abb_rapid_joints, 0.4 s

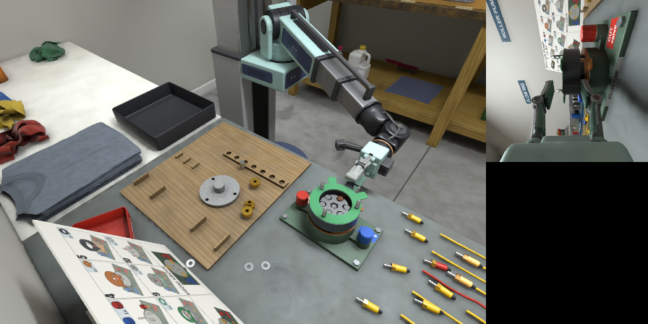R joints 26 78 94 94 -96 -65 13, 619 -504 85, -1 -100 0, 0 0 -100, 47. Torso joints 546. Camera 762 -976 581, -53 51 -68, 73 68 -6
MoveAbsJ [25.8,78.3,93.5,93.6,-95.8,-65.2,12.9], vmax, fine, tool0;
g_MoveTo 47.1;
Set_torso [546.3];

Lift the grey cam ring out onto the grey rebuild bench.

MoveAbsJ [25.7,77.3,94.6,94.6,-96.5,-65.3,14.0], vmax, fine, tool0;
g_MoveTo 46.2;
